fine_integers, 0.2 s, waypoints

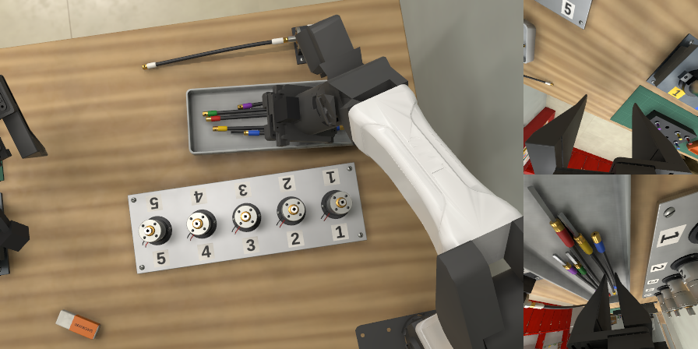R 402 -177 843, 6 50 -86, -99 14 1, 14. L 411 204 949, 19 -6 -98, -22 97 -10, 75. Camera 266 -93 1642, 10 -2 -99, -20 -98 0
40180,-17695,84329,-17764,20409,4893,1393,41074,20359,94857,-3374,29377,-1252,7500

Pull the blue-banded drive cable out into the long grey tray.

39935,-17753,84531,-17803,20514,5000,1393,41068,20341,94842,-3378,29369,-1250,7500
